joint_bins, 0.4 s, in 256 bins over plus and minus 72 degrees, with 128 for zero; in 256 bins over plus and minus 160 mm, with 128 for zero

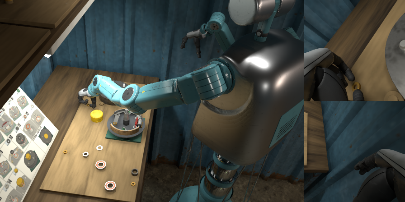R joints 37 17 -23 127 16 -115 32, 454 -171 253, 0 0 -100, 100 0 0, 96, tips 15 -12 123, 21 106 124, 4 106 125. L joints 52 23 -48 41 22 -46 46, 638 343 8, 0 0 -100, -92 -39 0, 11, tips 17 -28 106, 18 -65 107, 7 -44 74. Torso joints 405. Base. Camera -364 869 962, 56 -54 -63, -65 -76 7

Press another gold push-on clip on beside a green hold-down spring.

128 128 128 128 128 128 128 255 128 128 128 128 128 128 128 128 128 128 128 128 128 128 128 128 11 128 127 128 128 131 128 128 128 128 128 128 128 128
